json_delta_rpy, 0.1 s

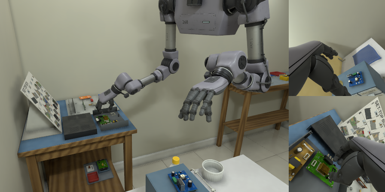R 403 -356 67, -4 -31 -95, 97 -23 3, 27, tips 14 26 124, 22 68 125, 5 68 125, -11 40 62, -27 39 54. L 438 315 294, 35 14 -93, -94 10 -34, 96, tips 15 12 123, 26 -105 124, 5 -106 125, -16 -106 122, -40 -102 103. Base. Camera 915 654 566, -59 -73 -34, -78 62 1

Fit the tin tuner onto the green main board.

{"right": {"position": {"x": -1.4, "y": -9.3, "z": 2.3}, "rotation": {"roll": 1.0, "pitch": -3.0, "yaw": -2.8}}}
